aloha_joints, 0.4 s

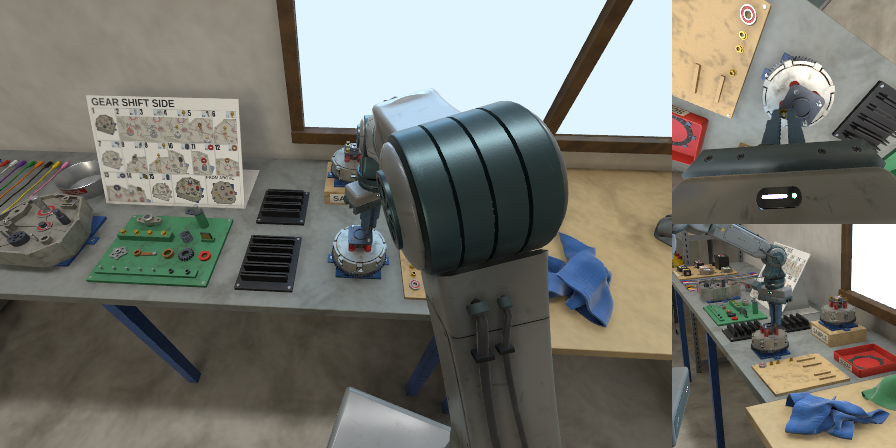R joints -60 26 -34 100 17 60 150, 474 276 116, 0 1 -100, -76 64 0, 9. Torso joints 425. Base. Head 21 46. Camera -1 179 617, 65 24 -72, 35 -94 0
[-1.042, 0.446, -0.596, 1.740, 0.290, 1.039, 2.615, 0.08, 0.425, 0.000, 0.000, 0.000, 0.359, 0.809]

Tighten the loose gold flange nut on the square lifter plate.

[-1.043, 0.443, -0.598, 1.742, 0.289, 1.035, 2.624, 0.19, 0.425, 0.000, 0.000, 0.000, 0.356, 0.809]
